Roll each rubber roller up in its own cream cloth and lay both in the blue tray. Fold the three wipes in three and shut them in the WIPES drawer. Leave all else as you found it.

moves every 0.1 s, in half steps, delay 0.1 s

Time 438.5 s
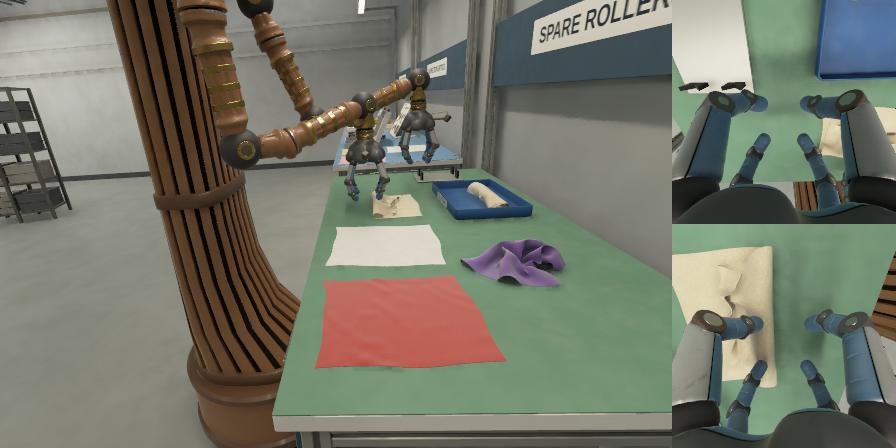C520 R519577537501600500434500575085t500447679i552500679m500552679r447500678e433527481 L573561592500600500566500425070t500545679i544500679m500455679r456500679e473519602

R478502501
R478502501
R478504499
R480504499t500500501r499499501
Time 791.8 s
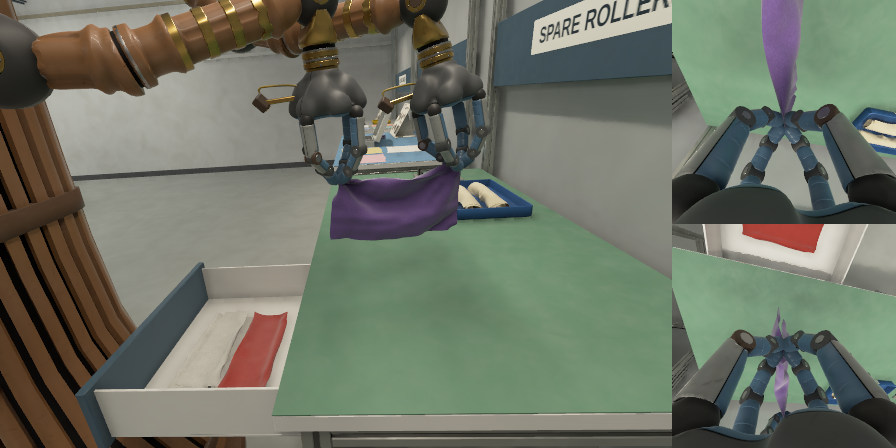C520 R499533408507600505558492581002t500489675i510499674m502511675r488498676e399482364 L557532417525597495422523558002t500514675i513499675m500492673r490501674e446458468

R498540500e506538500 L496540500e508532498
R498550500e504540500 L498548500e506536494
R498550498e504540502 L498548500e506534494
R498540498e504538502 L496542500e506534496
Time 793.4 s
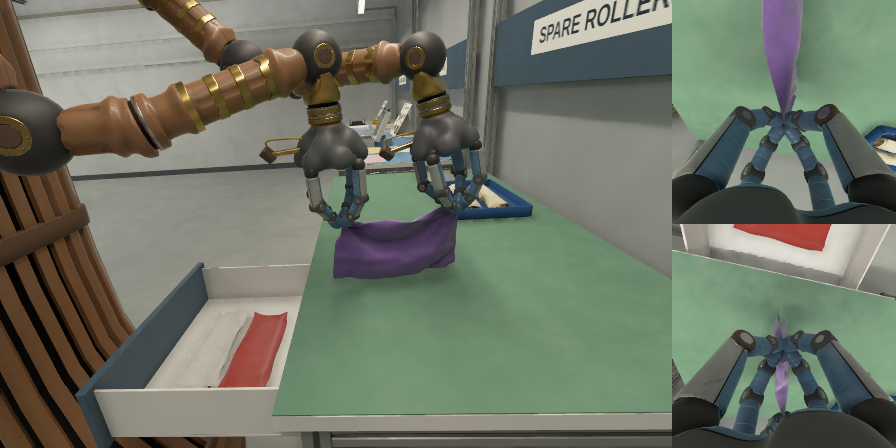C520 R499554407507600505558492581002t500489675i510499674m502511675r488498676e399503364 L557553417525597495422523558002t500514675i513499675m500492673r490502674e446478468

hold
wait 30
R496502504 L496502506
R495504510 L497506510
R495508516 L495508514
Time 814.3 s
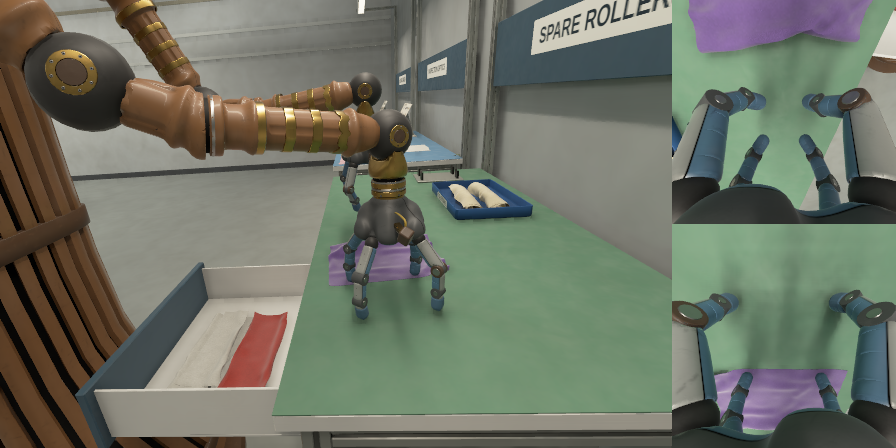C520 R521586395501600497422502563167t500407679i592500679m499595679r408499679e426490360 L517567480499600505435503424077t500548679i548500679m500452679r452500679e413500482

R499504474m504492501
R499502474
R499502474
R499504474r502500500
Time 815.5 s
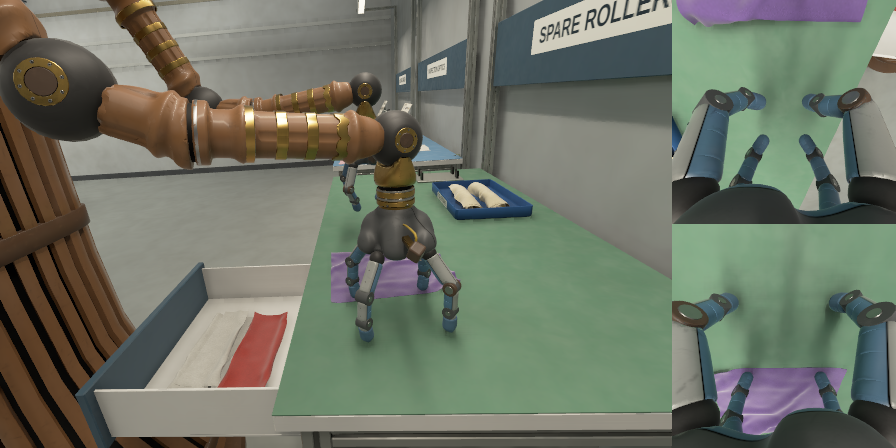C520 R522586380500600497422502563164t500407679i592500679m500591679r409500679e424492353 L517567480499600505435503424077t500548679i548500679m500452679r452500679e412500482

R500502466r499500501
R500502468m502497501
R498502470
R499502472r501500500
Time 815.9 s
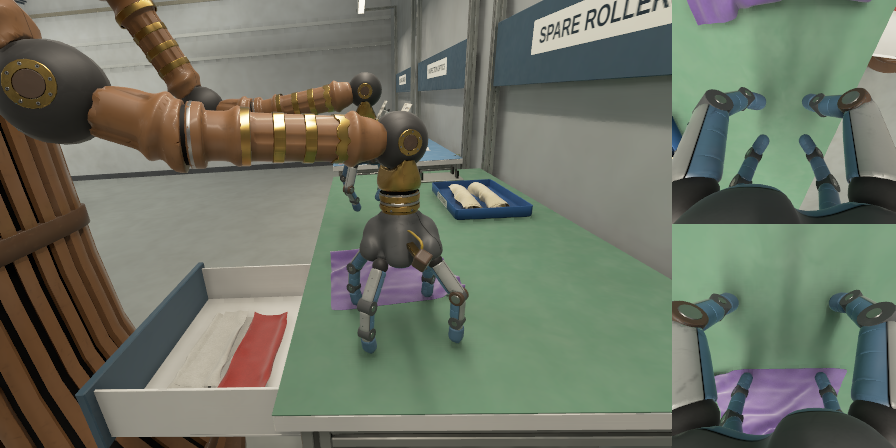C520 R523586374500600497422502563165t500407679i592500679m500592679r406500679e423492351 L517567480499600505435503424077t500548679i548500679m500452679r452500679e412500482

R499502476
R497502482
Rr502500500
R498502494
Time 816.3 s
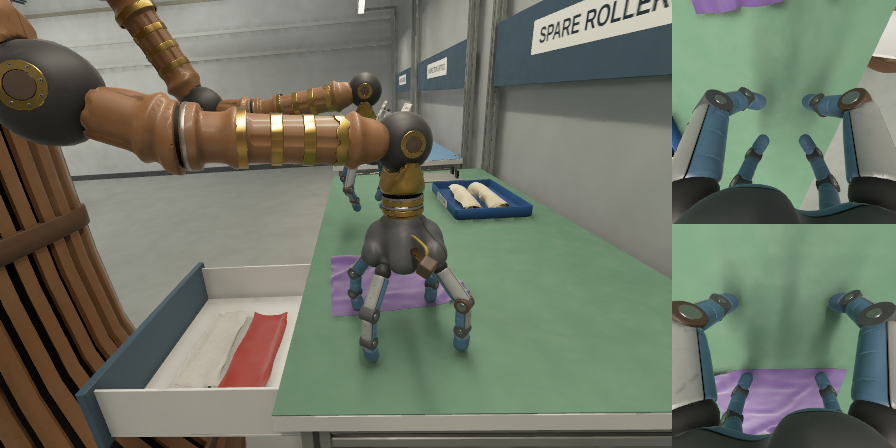C520 R523586369500600497422502563165t500407679i592500679m500593679r406500679e423493349 L517567480499600505435503424077t500548679i548500679m500452679r452500679e412500482

Rr502499500
Rm502496501
Rt500502499i498500499m501495500r504499500
R496494496t500502500i497500500m500496501r504500501 L498498494
R496486496t500506500i491500501m500489501r510500501 L497498488
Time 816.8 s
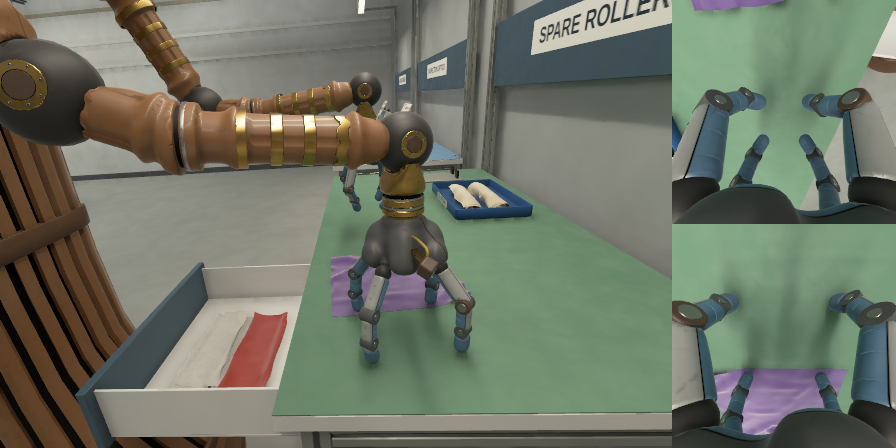C520 R523586369500600496422503563163t500409679i591500679m500592679r409500679e423493349 L517567480499600505435503424077t500548679i548500679m500452679r452500679e412500482

R498480498t500511501i484500501m500484501r517500501 L495500484
R498482500t500511501m500485501 L495500482
R498486500t500499500i501500499m500501499r499500499 L495500480
Rt500497499i503500499m500504499r496500499 L497500478
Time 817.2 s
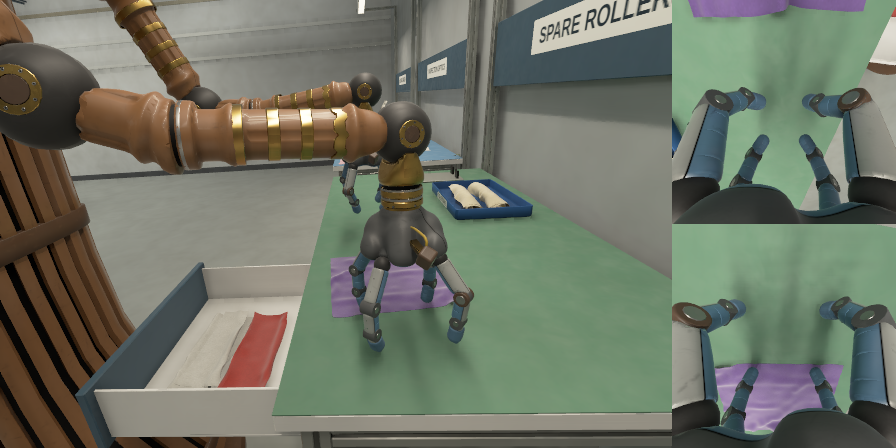C520 R523582369501600496422504563137t500419680i577500680m500576680r424500680e421494349 L517567477499600505435503424077t500548679i548500679m500452679r452500679e412500481

R498496500t500499499 L497502474
R498496500t500505500i498500500m500498500r501500500 L495504472500498500500
Ri496500500m500496500r504500500 L495504472
R496498500t500508500i490500500m500490500r511500500 L495504474
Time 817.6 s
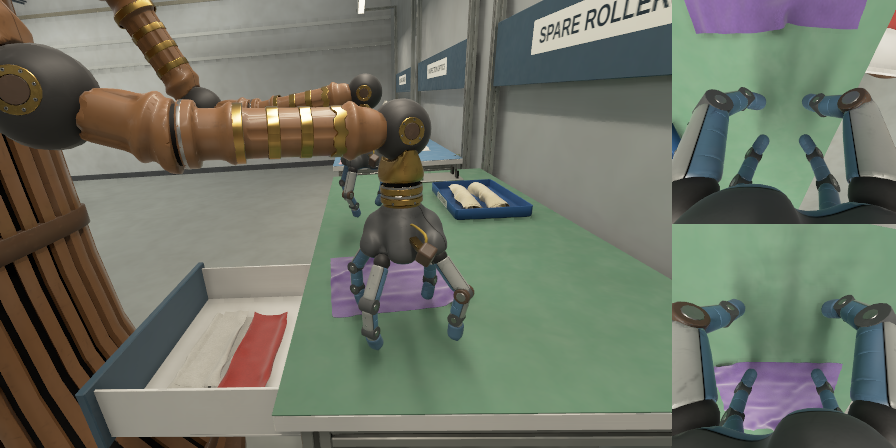C520 R523582369501600496422504563142t500419679i580500679m500580679r420500679e421494349 L516568471499600505436503424077t500548679i548500679m500452679r452500679e412501480

R496498502498500500500t500504500i497500500m500497500r503500500 L495504474
R496498502t500503500i496500500m500496500r504500500 L493504472
R496496502t500498500i499500500m500499500r500500499 L495504474
R494496502t500502500i496500500m500497500r503500500 L495506476
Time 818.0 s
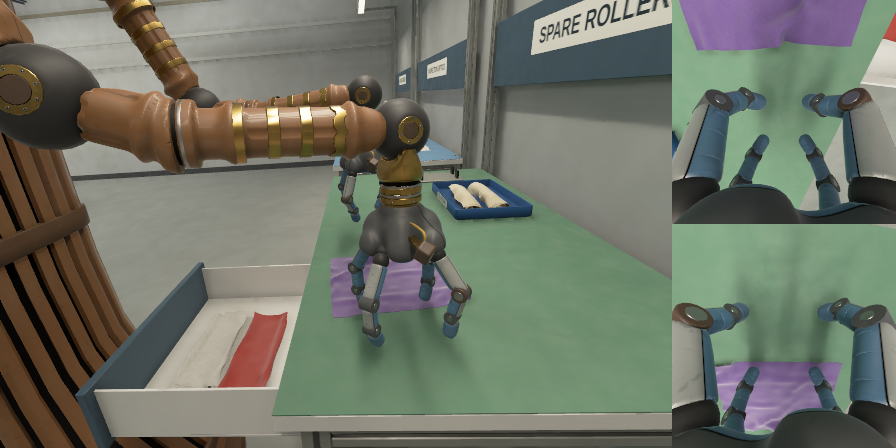C520 R522581369501600495422504563131t500424679i574500679m500574679r426500679e421494349 L515569465499600505436503424077t500548679i548500679m500452679r452500679e412501478

R494498502t500503500i497500500 L495506476
R494500504t500504500i495500500m500495500r504500501 L495506474
R494498504t500505500 L495506476500498500500
R492498504t500505500i495500500m500495500r505500500 L495506478
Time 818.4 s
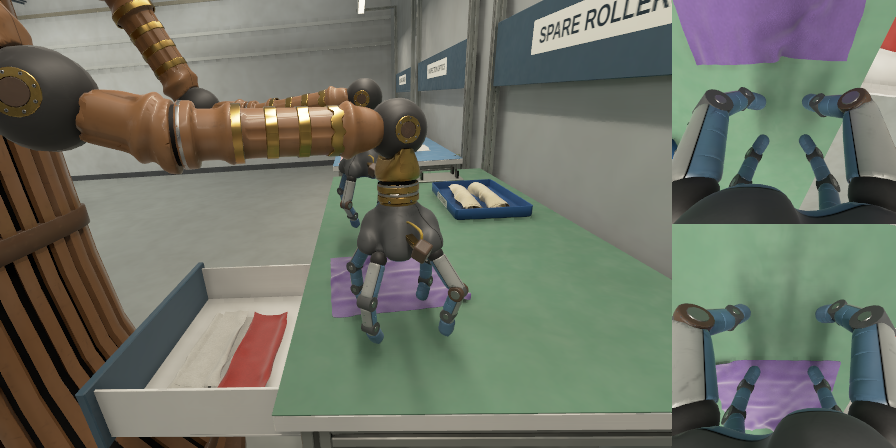C520 R522581370501600495422504563125t500426679i570500679m500571679r429500679e421494350 L515571460499600505436503423077t500548679i548500679m500452679r452500679e412501476

R492498504t500505500 L495506478
R492498504t500505500i495500500m500495500r505500500 L495506478
R492498504t500505500r504500500 L495506478
R492498506t500505500i495500500m500495500r505500500 L495508480
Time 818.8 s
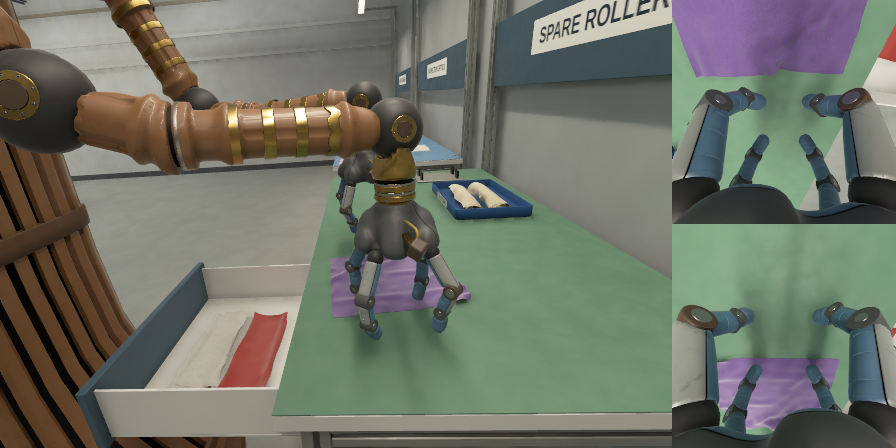C520 R521581371501600495422504563114t500433679i566500679m500566679r434500679e420495350 L514573455499600505436503423077t500548679i548500679m500452679r452500679e412501475

R492498506t500505500m500496500 L495508480
R490498507t500504499i495500499m500494499r505500499 L493508480
R490498507t500508499i488500498m500488498r512500498 L495508480
R492498508498500500500t500505500i496500500m500496500r505500500 L495510480
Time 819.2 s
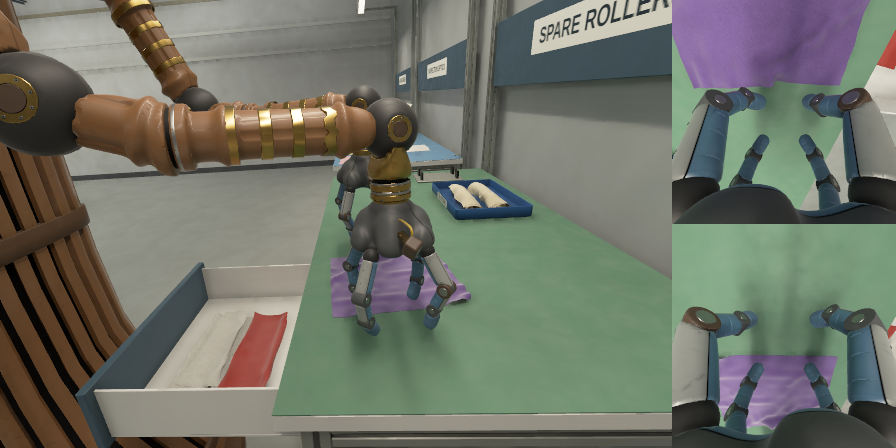C520 R519581373501600495422504563102t500438679i560500679m500560679r439500679e418495350 L513575451499600505436503423077t500548679i548500679m500452679r452500679e412501474

R492498508t500504500i498500500m500498500 L495510482
R490498509t500503500i497500500m500496500r503500500 L493512484
R490498507t500502500i499500500m500498500r502500500 L493512484
R490498509t500502500i498500500m500497500r503500500 L495510486
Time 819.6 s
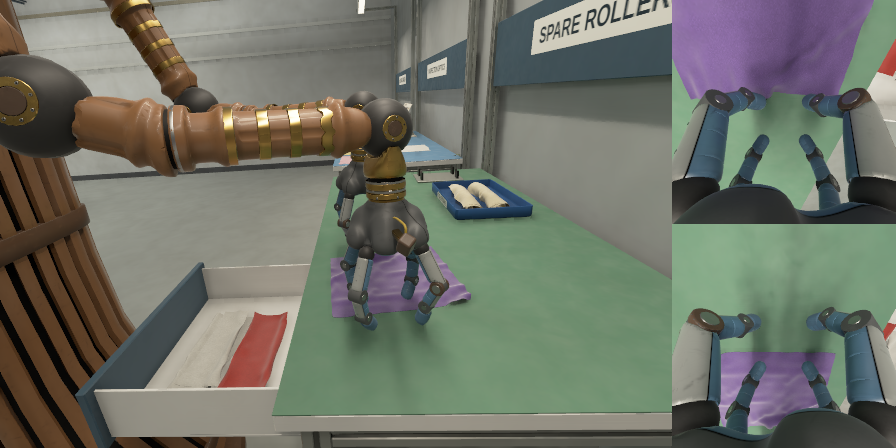C520 R518581375501600494422505563090t500444679i555500678m500554678r445500678e417496351 L513578447499600505436503423077t500548679i548500679m500452679r452500679e413501473

R490500509t500506499i492500499m500492499r509500499 L495508488
R488500509t500504500i496500500m500496500r504500500 L495506490
R488498509t500504501i496500501m500497501r503500501 L496504492
R490498509t500500501i500500501m500499500r501500500 L496504496
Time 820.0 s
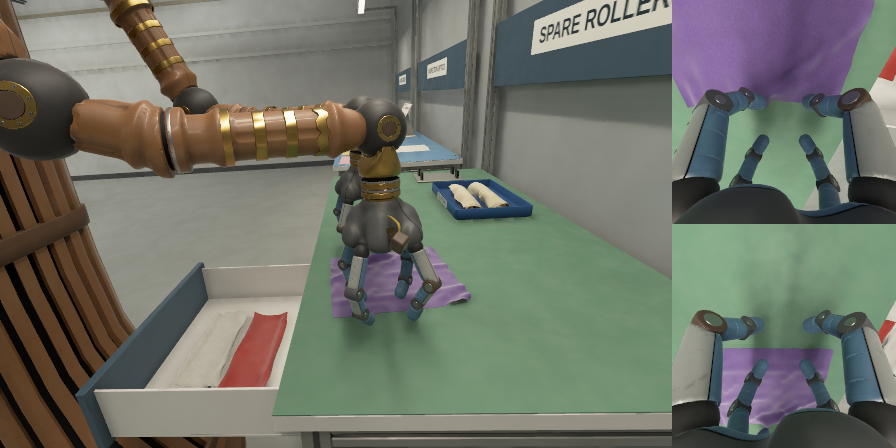C520 R516581377501600494422505563080t500449678i550500678m500549678r451500678e416497351 L512580445499600505436503423077t500548679i548500679m500452679r452500679e413501472

R494498504t500505498i492500498m500492498r509500498
Rt500502499i498500499m500498499r503500499 L498500498
R498498500i500500501m500501501r498500501
Rt500499501
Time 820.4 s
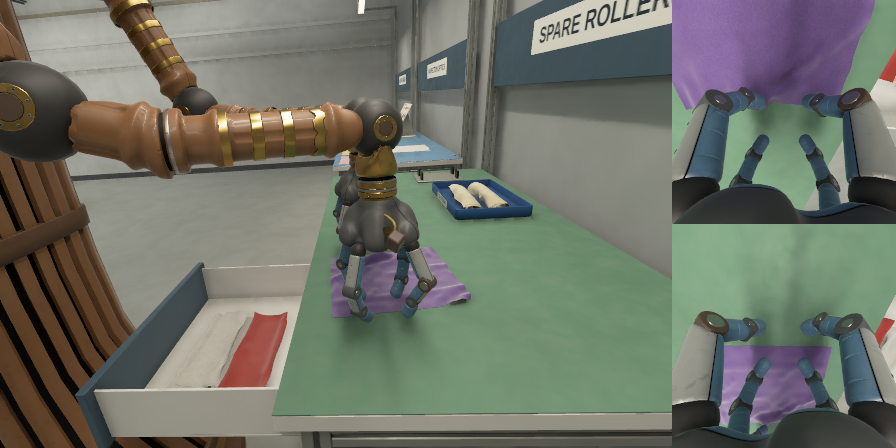C520 R515581378501600494422505563073t500452678i546500677m500545677r456500677e415497352 L512581445499600505436503423077t500548679i548500679m500452679r452500679e413501471

Ri502500501m500503501r497500501
Rr499500500
hold
L498498502
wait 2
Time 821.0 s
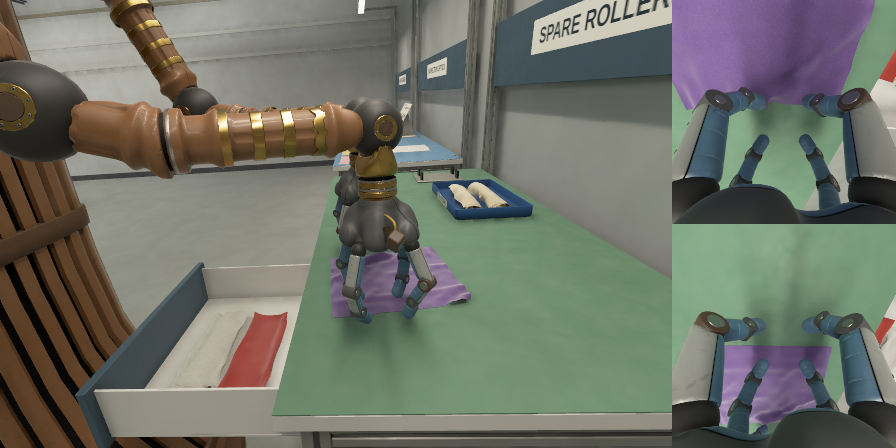C520 R515581378501600494422505563078t500451679i548500679m500549679r451500679e415497352 L512581445499600505436503423077t500548679i548500679m500452679r452500679e413501472

hold
R498500500 L498502498
R498504500 L498504498
R498506500 L498506500
R500506500 L496506500
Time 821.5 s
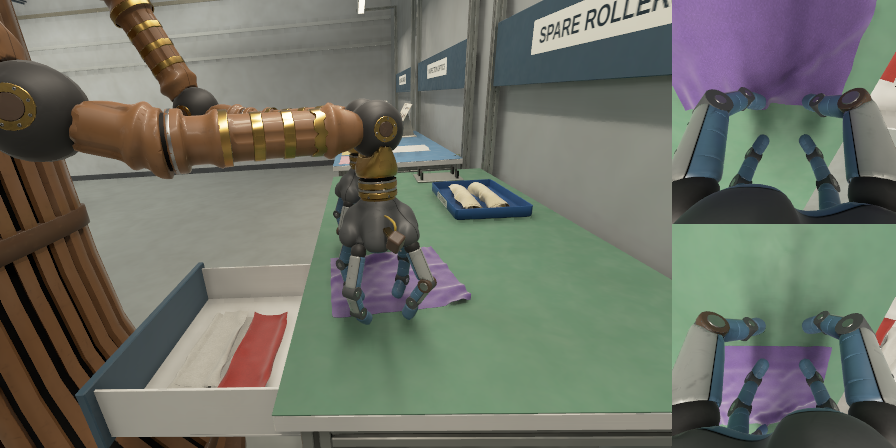C520 R515582378501600494422504563078t500451679i548500679m500549679r451500679e415497352 L512581445499600505436503423077t500548679i548500679m500452679r452500679e413501471

R500506500500502500500 L496508500502500498500
R498508498 L496510500
R498508498502500500500 L496510500
R498506500 L496508500
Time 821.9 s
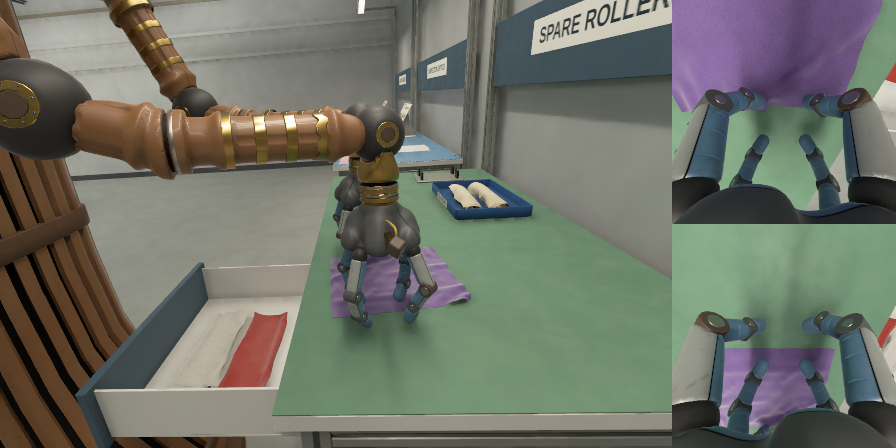C520 R516583378500600494423504563078t500451679i548500679m500549679r451500679e416497352 L512583445500600506436504423077t500548679i548500679m500452679r452500679e412501471

R500504500 L498506500
R498504500 L498504500
R498502500
hold
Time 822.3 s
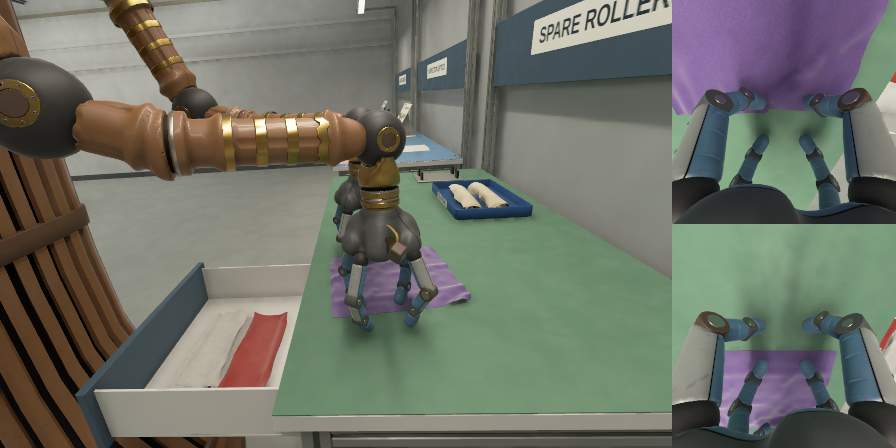C520 R516585378500600494423504563078t500451679i548500679m500549679r451500679e416496352 L512585445500600506436504423077t500548679i548500679m500452679r452500679e412501471

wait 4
R498498502
hold
hold
hold
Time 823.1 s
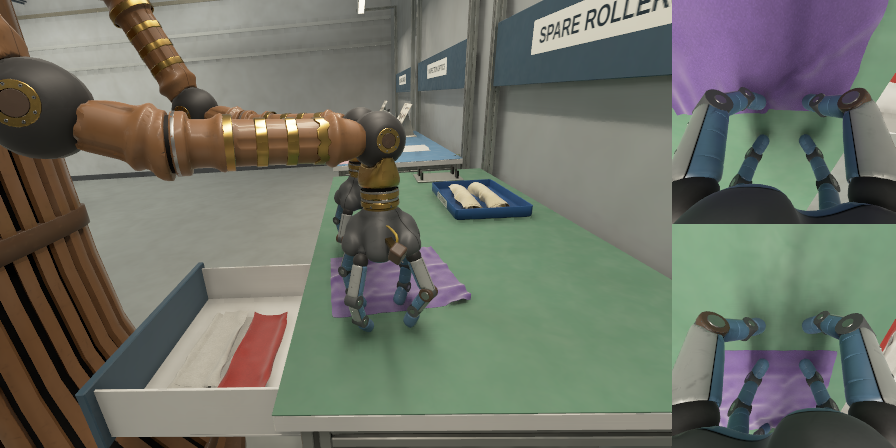C520 R516585378501600495423504563078t500451679i548500679m500549679r451500679e417496352 L512585445500600506436504423077t500548679i548500679m500452679r452500679e412501471

R498500498 L498500500i501499500
hold
R498500500 L498502500
R498502500
hold
L498502502i501500500
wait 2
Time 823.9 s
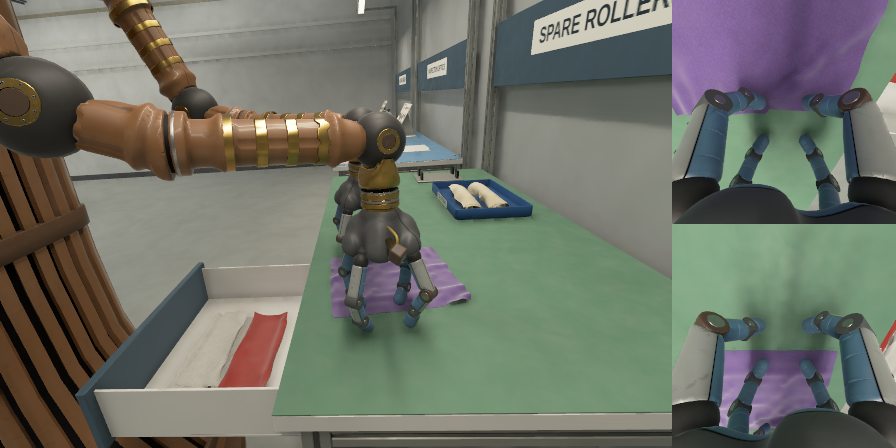C520 R516586378501600495423504563078t500451679i548500679m500549679r452500679e417496352 L512585445500600505436504423077t500548679i548500679m500452679r452500679e412501471

L496504500
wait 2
R496502500i498500500m500499500r501500500 L498502500t500499500i499500500m500502500r502500500
Rt500503499i494500498m500494499r505500499 Lt500496499i494500499m500507498r507500498
R496502502t500501500i498500500m500499500r502500500 L498504498
Rt500504500i497500500m500496500r504501500 Lt500495499
R498502502t500503501i497500501m499496501r504501501 L498502498i497500499m500503499r503500499
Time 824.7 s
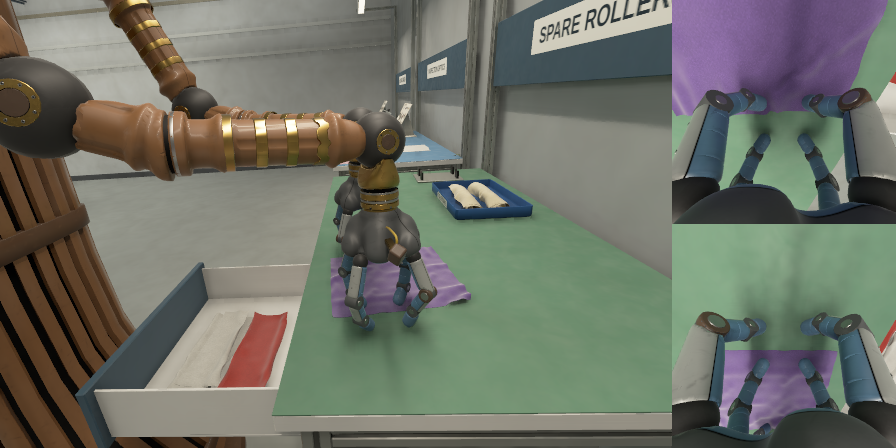C520 R516586378501600495423504563074t500453678i545500678m501547678r453499678e417496352 L512586445500600505436504423071t500547678i545500678m500457678r457500678e413501471

Rt500504501
R498504502t500504500i495500500m499496500r504501500 L500502498t500497500i498500500m500502500r502500500
R496504502t500505500m498494500r505501500 Li498500500
R496504502t500505500i495500500r506501500 L500502498t500497500m500502500
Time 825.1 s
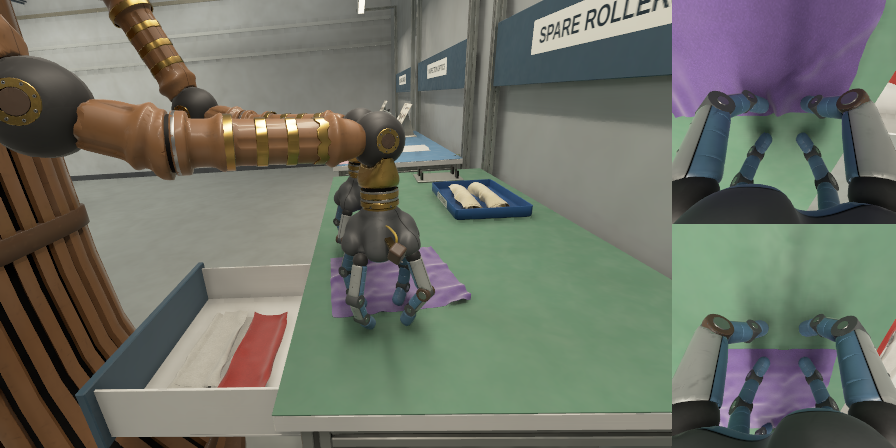C520 R516585379500600495423503563069t500457679i542500679m502545679r456499679e417496352 L511586444499600505436504423066t500545678i542500677m500459677r459500677e413501471

R498504502t500504500m498494500 L502504498t500496500i498500500m500502500r502500500
R498504502t500505500i496500500m498494500r506502500 L502502498t500496499
R496502502m499494500r506501500 L502502498i498500500m500502500r502500500
R496502502t500505500i496500500m499494500r506502500 Lt500497499i498500499m500502500r502500500
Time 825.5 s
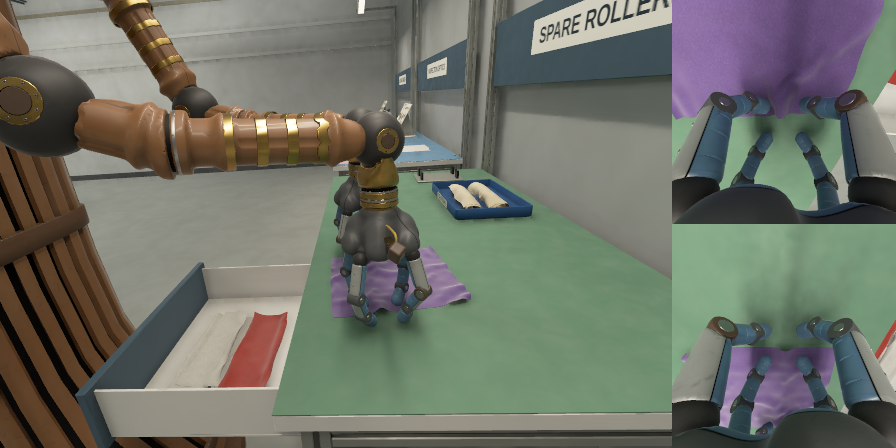C520 R516586380501600495423504563058t500463679i537500679m501540679r460498679e417496352 L511586444499600505436503423062t500543678i540500677m500461677r461500677e413501471

R496504502t500501500i499500500m499498499r503502499 L500502498
Rt500504498i494500498m499494497r508502497
R494502500t500504498i493500498m500494497r508502497 Lt500498500i499500500
Rm500494498
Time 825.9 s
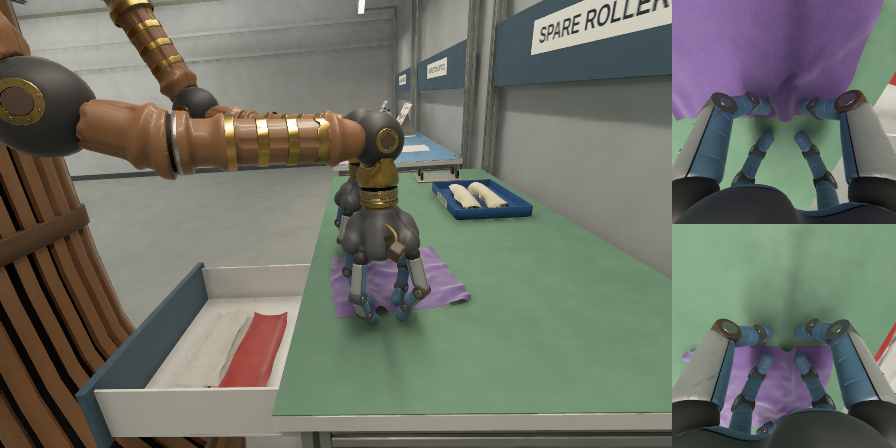C520 R516586380501600495423504563048t500467679i534500678m500535678r464498679e417496353 L512586443499600505436504423058t500541677i538500677m500463677r463500677e413501471

Lt500498500m500501500r501500500
Rt500501500 Li499500500
Rt500497502i503500502m500504502r497500502 Lt500498500
Rt500500501i499500500m500500501r501500500
R498500500t500498501i503500501m500504502r497500501 Lt500495499i496500499m500504499r504500499
R498502500t500502499i497500499m500497499r502500499 L500500498i495500499m500505499r505500499
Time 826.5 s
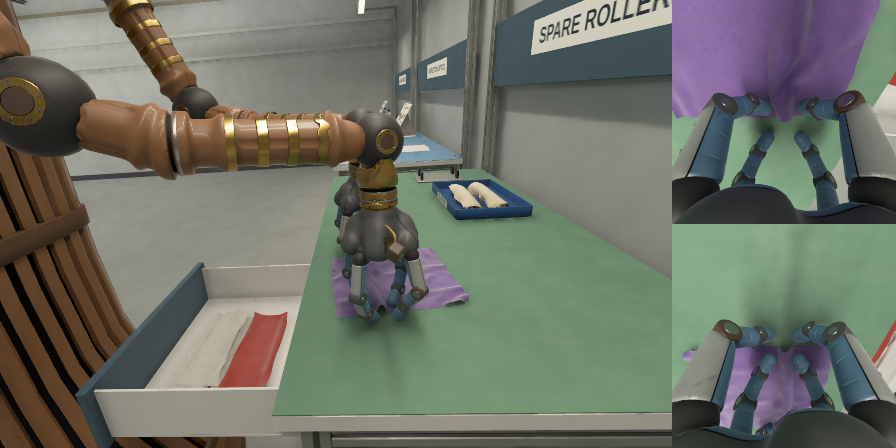C520 R515586380501600495423504563043t500469678i529500678m500531677r469500678e417496353 L511586443499600505436504423057t500540678i537500677m500464677r464500677e413501471

R498502502t500501500i500500501m500501501r499500501 Lt500494499i495500499m500505499r505500499
Rt500500501i501500500r498500501 L500500496t500496499i495500499m500505499r505500499
Rt500502500i497500499m499497500r502500500 Lt500496499i496500499
R496502502t500506497i492500496m499493497r507500497 L498500498i496500499m500503499r503500499
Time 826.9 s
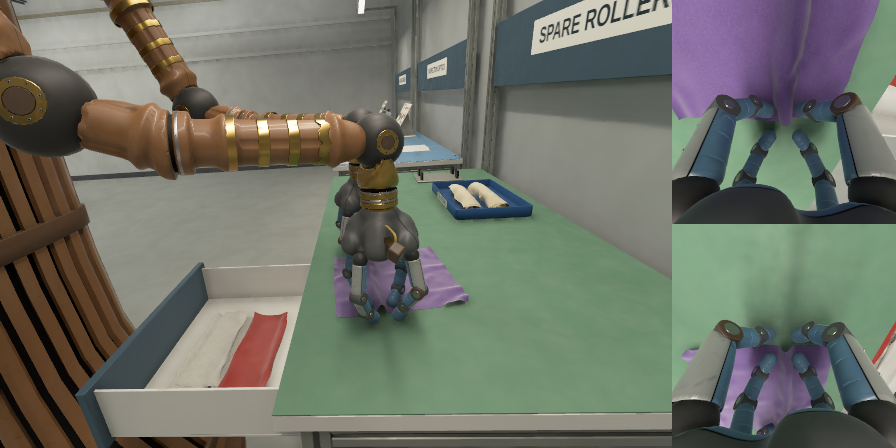C520 R516586380500600495423504563040t500470678i529500678m501530677r470500677e417496353 L512586443500600506436504423046t500534677i532500676m500469676r469500676e413501470

Rt500506497i493500497m499494497r506500498 L498500498t500497500m500503500r503500500
R498502502i494500498m499494498r506500498 L498500496
Rt500501500i498500500m500498500r502500500 Li498500500m500502500r502500500
R498498502t500496503i506500504m500506504r494500504 L500500496t500498500i497500500m500502499r502500499
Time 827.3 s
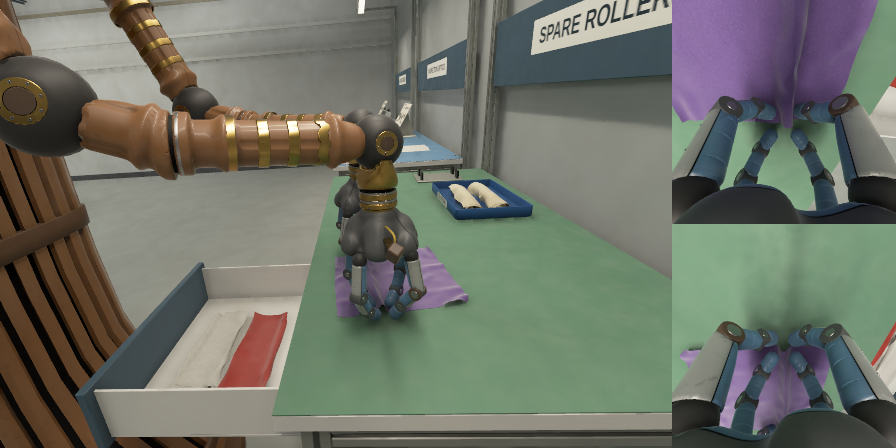C520 R515587381500600495423504563029t500475676i522500675m500524675r476500675e417496353 L512586442500600506436504423039t500531676i529500675m500473675r473500675e413501470

Rt500499503i503500504m500503504r497500504 Lt500498500m500502499r502500499
R498500502i501500503m500501503r498500503 L500500496t500498500r502500499
Rt500504501i497500501m500499502r500500502 Li498500500m500502500r502500500
R496504502t500505500i495500500m499498501r501500501 L500502498t500499500m500502500
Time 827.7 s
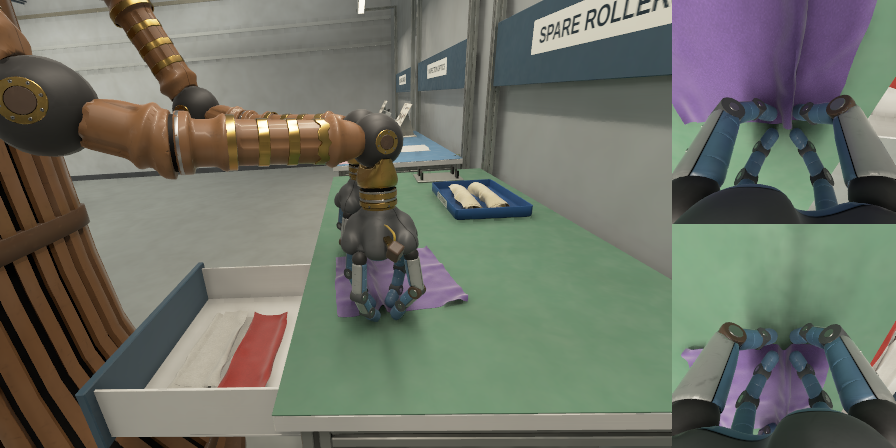C520 R515586381501600495423504563031t500474679i525500679m501524677r476500677e417496353 L512586441500600506436504423035t500529676i526500675m500475675r475500675e414500470

R496504502t500505500i495500500m499497501r502501501 L500502498t500499500i498500500r502500500
R498502502t500505500i495500500m499497501r502501501 L500502496t500499500m500502500
R498502502t500505500i495500500m499497501r503502501 L500500496i498500500r502500500
R498504502t500505500m498496501r503501501 L500500496t500499501
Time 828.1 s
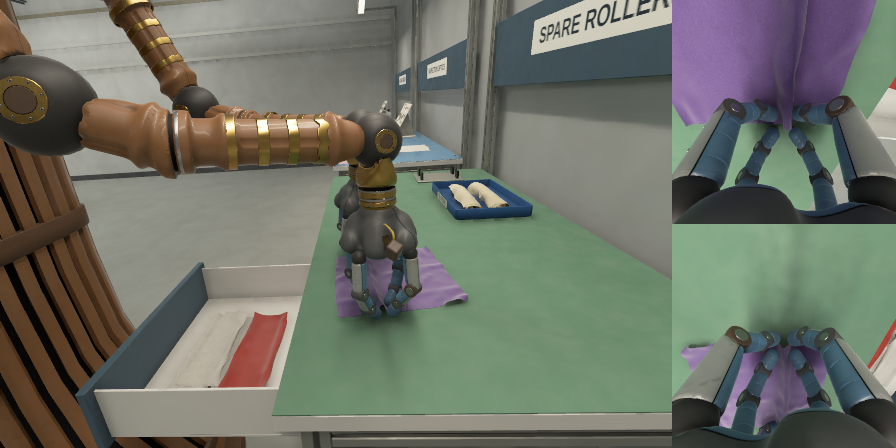C520 R515586382501600495423504563022t500480679i520500679m502521678r479499678e417496353 L512586441500600506436504423031t500527675i525500675m500477675r477500675e414500470

R498502500m498496501r504501501 Lm500501500
Rt500501500i498500499m497499500r500501500 Lt500499501i498500500m500502500r502500500
R500502498t500504498i493500497m497494497r505501497 L500502500
R500502498t500500499i499500500m497496499r503501500 Lt500499500i498500499m500502499
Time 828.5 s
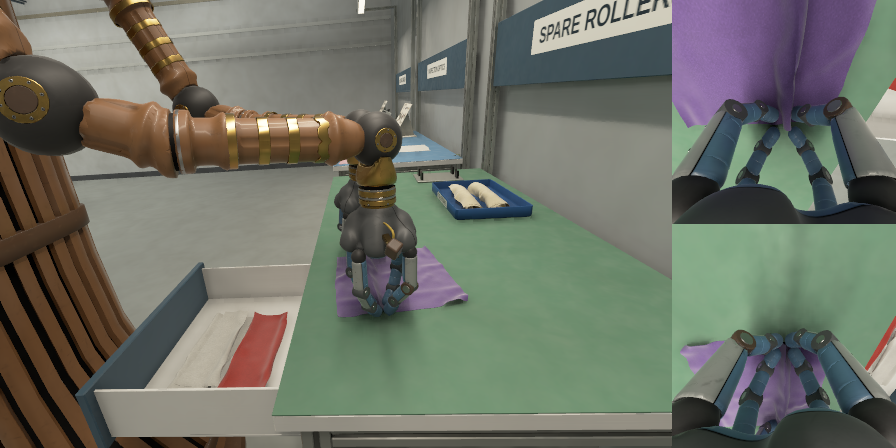C520 R515586382500600495423503563015t500484679i516500679m503519680r482499679e417496353 L512586441500600506436504423028t500525676i523500675m500478675r478500675e414500470

R500500500t500499500i501500501 Lt500498500i498500499m500502499r502500499
Rt500498501
L500500500m500501500
Li499500500m500501500r501500500
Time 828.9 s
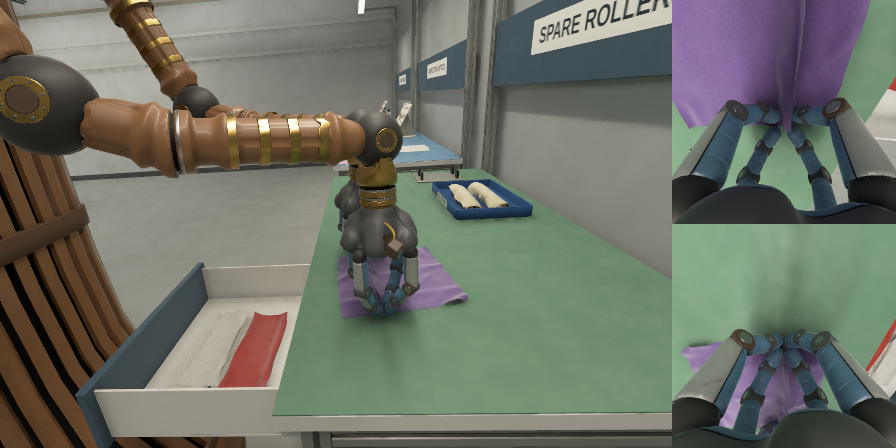C520 R515586382501600495423504563012t500484679i515500679m500515679r485500679e417496353 L512586440499600506436504423024t500524676i521500674m500480674r480500674e414500470

Rr499500500 Li499500500
L498500502t500499500m500501500r501500500
Li499500500
Rt500505500i495500500m500495500r504500501 Lt500495498i494500497m500506497r506500497
L498496500t500493497i491500496m500509496r509500496
Rt500505500i494500499m500495500r505500500 L498494500t500493497i491500496m500509496r509500496
Rt500506500i493500499m500493499r501500499 L498492498
